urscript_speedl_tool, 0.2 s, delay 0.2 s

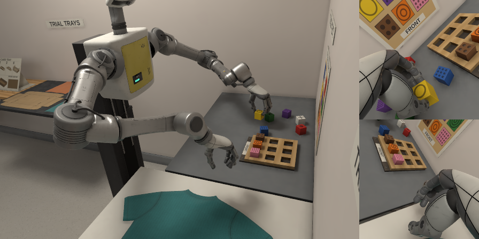R 83 615 787, -2 100 1, 96 2 27, 38, tips 14 24 134, 25 78 136, 7 78 136, -11 79 131. L 345 653 1234, 2 100 -2, -78 3 63, 31, tips 15 -28 134, 25 -74 135, 7 -75 135, -11 -70 131. Base. Camera 1528, -5 47 88, 99 11 0

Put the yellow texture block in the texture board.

speedl(in_tool([-0.002, 0.000, 0.002, 0.00, 0.00, 0.00]), a=5) # right
rq_move(161) # right
set_thumb([0.000, 0.000, 0.000]) # right
set_index([0.000, 0.000, 0.000]) # right
set_middle([0.000, 0.000, 0.000]) # right
set_ring([0.000, 0.000, 0.000]) # right
speedl(in_tool([0.139, -0.133, -0.001, -0.02, -0.02, -0.30]), a=5) # left
rq_move(216) # left
set_thumb([0.000, 0.000, 0.000]) # left
set_index([0.000, 0.000, 0.000]) # left
set_middle([0.000, 0.000, 0.000]) # left
set_ring([0.000, 0.000, 0.000]) # left
set_base([0.000, 0.000, 0.00])
